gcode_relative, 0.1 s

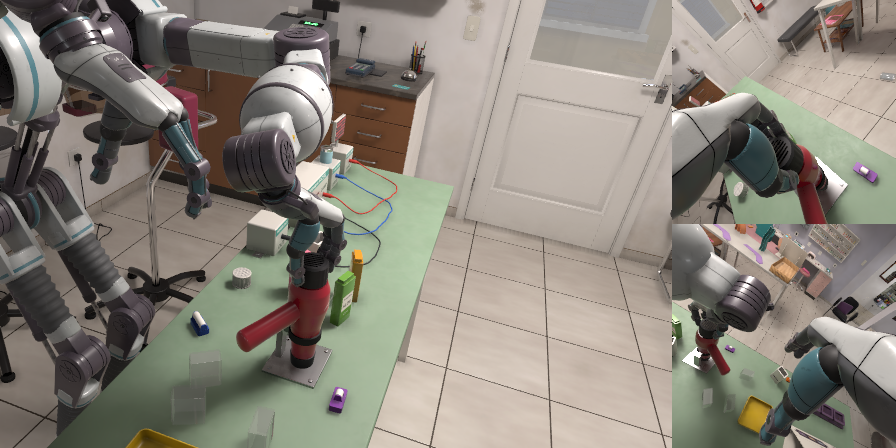R 556 -414 436, 0 0 -100, 100 0 0, 119, tips 21 -14 152, 30 130 154, 6 130 155. L 712 -187 222, 1 0 -100, -37 -93 0, 49, tips 22 -23 153, 30 -93 155, 5 -92 154. Camera 938 -929 740, -22 85 -48, 94 31 11

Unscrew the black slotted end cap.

T1 G91 G1 X0.2 Y0.2 Z0.0
T2 G91 G1 X0.1 Y0.2 Z0.0 A0.0 B-0.1 C9.3 S34.2
